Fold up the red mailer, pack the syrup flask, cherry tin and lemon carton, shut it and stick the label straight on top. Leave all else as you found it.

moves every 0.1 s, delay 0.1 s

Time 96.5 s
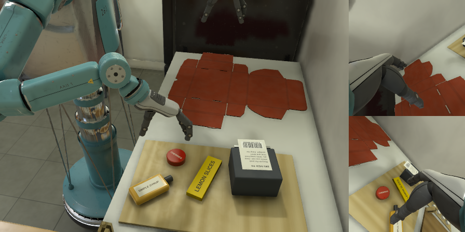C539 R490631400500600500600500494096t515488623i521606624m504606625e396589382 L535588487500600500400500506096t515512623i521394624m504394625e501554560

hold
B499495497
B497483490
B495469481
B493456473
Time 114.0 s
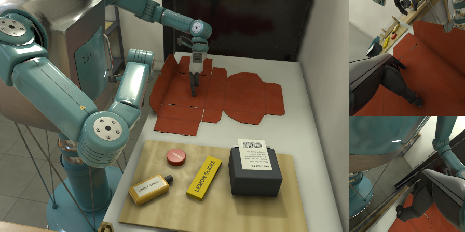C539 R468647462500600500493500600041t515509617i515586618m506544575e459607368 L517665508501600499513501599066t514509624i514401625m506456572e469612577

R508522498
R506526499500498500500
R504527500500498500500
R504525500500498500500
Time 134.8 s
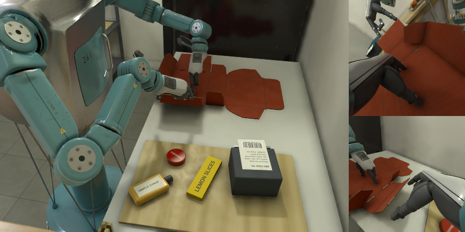C539 R497640453502587550600500497066t516491624i515602625m506543574e444620365 L517665507501600499513501599063t513508624i515405627m506456564e469612577

hold
R502494501t500507501i500495502 L498508504t502489503i500504501
R502482501500499500500t500511501i500489501 L498498504t502495502i500499500m500500504
R503479504498495499500t500508501i500489501 L499486503t503495500i501498499m500501511
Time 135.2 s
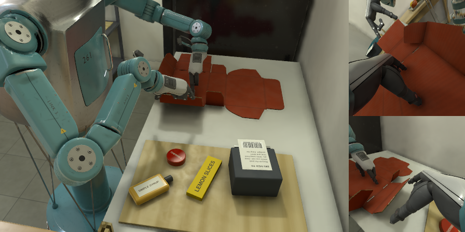C539 R497640453502587550600500497071t515488623i516605624m506543574e444620365 L517665508501600499513501599063t513508624i515405627m506456564e469612577

R503486508495488497500t500505500i500495500e516484501 L501474502499499500500t502493499i501503499
R505494511494484496500t500504500i500498500e516484501 L508474510499493500500t500494498i500505499
R506499512493482495500t500511501i500491501m500500498 L518484525499484500500t500493494i500504498
R506500513493482495500t499501500i499499500m500501500 L526494536498478499500t500496495i500505491
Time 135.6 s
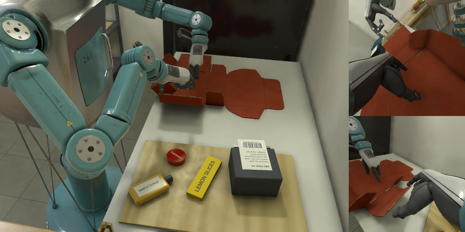C539 R499633456498589545599496512054t516499624i516594625m506543574e451614366 L518656510500600498509502600049t515497625i515409627m506457574e469608580

R505500513493482496500 L529499540498475499500t500497494i500502496
R505500512494482496500m500500501 L530502541498474499500t500495499i500505498m500500499
R505500512494482495500i500502500 L530503541498474499500t501483497i501516497m500500497
R506500512493482495500t500499500 L530504541498475499500t501501499i500501497m500499500
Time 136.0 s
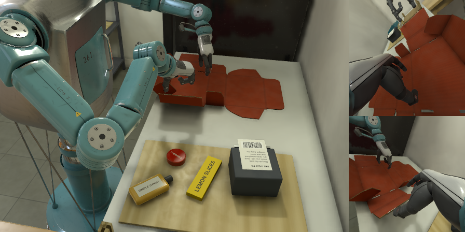C539 R501633461494593535593493536051t515502625i515592626m506544574e457609369 L528655524502600496479504598042t515492619i515413621m506457574e464603587

R506500513493482495500 L530504541498475498500t499505498m500500501
R505501512493483496500 L530504540498474498500t499509499
R504500512494483496500 L529503540498474499500
R505500512494482495500 L526506536498477499500
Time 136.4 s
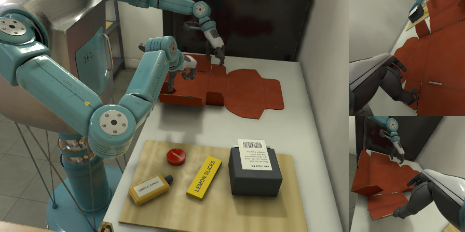C539 R503633466492597522577492563053t515500624i515593626m506544574e463604373 L543657544506600494440508579040t515491617i515416619m506457574e461601589

R505500512493482495500 L521513527499482499500e503502498
R505500513493482495500 L513519516500489499500e503506496
R505500513493483495500 L506522506
R504500512494483496500 L499518495
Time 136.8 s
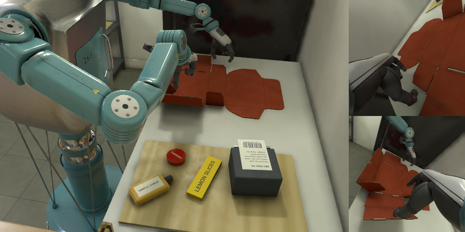C539 R505633470495599512560494580053t515500624i515593626m506544574e469600379 L551660555508599493422510561041t515492617i515415618m506457574e462602588

R503501511494483496500 L496509483
R503500508495487496500 L496502476
R502500504 L495501474500500500500
L495501474
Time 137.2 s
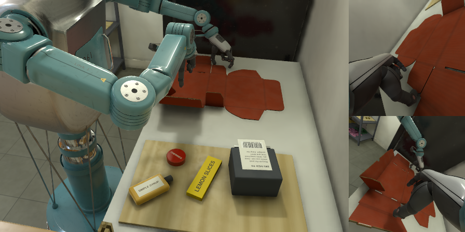C539 R507633475499600502538499592053t515500625i515593626m506544574e473596386 L551666552509599494421511560041t514492617i515415618m506457574e462605587

R500500500500500500500 L495501475t502500501
L496501481
L498501491
Lt503500500
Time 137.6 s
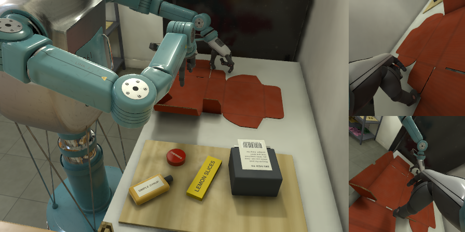C539 R507633476500600500535500594053t515500625i515593626m506544574e474595387 L549666541509599494421511560041t514492618i515415618m506457574e462606586

hold
L500502500
hold
hold
R499501499
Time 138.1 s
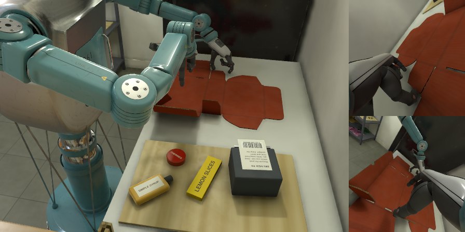C539 R507633476500600500535500593053t515500624i515593626m506544574e474595387 L549666540509599494421511560041t515492617i515415618m506457574e462606586

hold
Lt503500500
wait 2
R500508512500502500500 L500490501
R500518525500505500500 L498478503500501500500
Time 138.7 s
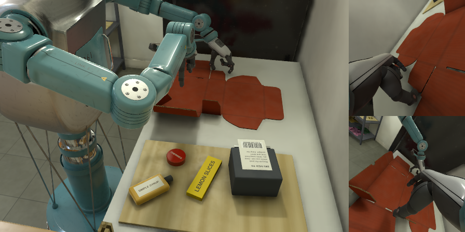C539 R507633475500600500536500593053t515500625i515593626m506544574e473596386 L549666540509599494421511560041t516492617i515415618m506457574e462606586

R501525535500507500500 L490472507500506500500t499500500
R500529539500508500500e502511536 L479474510501514501500t498500500
R500532538500508500500e500511535 L470479511502521501500
R500533532500507500500e498510531 L464484512502525501500
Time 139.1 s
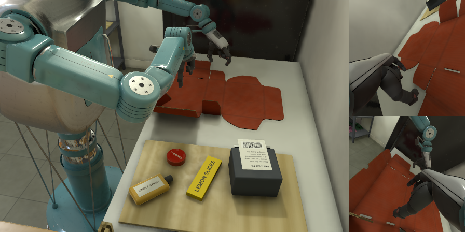C539 R507643489500600500544500590053t515500625i515593626m506544574e475600398 L545656542508600494427510568041t516492617i515415618m506457574e460599591

R500534521500505499500e496513521 L461487512502526501500t499500500
R500534510e493515512 L461487512502526501500
R500532503e493515506 L460487511502527502500
R500528500 L460487511503527502500
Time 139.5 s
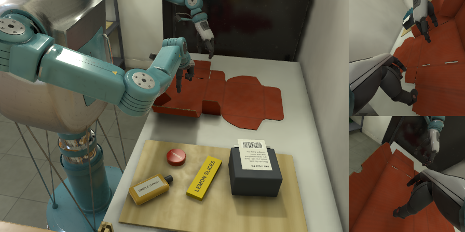C539 R507657498500600500550500586053t515500625i515593626m506544574e473605409 L528649548505600495456506590041t515492617i515415618m506457574e454587597

R500523500 L460487511502527502500
R500517500 L461487512502527502500
R500515499 L461491513502527501500
Rt501507501i501497500m500500499 L461497514502527501500
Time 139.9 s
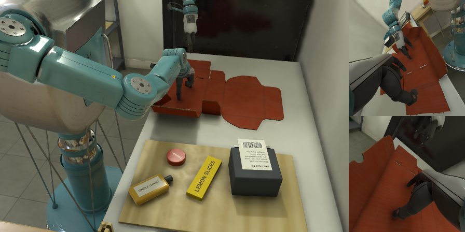C539 R508665499501600501550499586055t514498624i514592626m506544574e471609410 L511643552502600498494502600041t515492617i515415618m506457574e451571599

R499515497t501512501i501493500m500500497 L461504515501527501500
Rt501513501i501492500 L462510516500526501500
Rt501512501i501494501m500500497 L468511514500522501500
Rt501509501i501496501m500500497 L476509511500517501500
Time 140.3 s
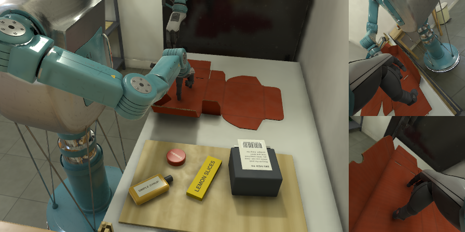C539 R508665499501600501550499586055t514497624i514591625m506544573e471609410 L496644558501600500529500596041t515492617i515415618m506457574e449559599

Rt501508501i501497501m500500497 L487506506500509501500
Rt501507501i501498501m500500497 L496502503500503501500
Rt501506501i501499500m500500499
Rt501505501i501500500m500500501
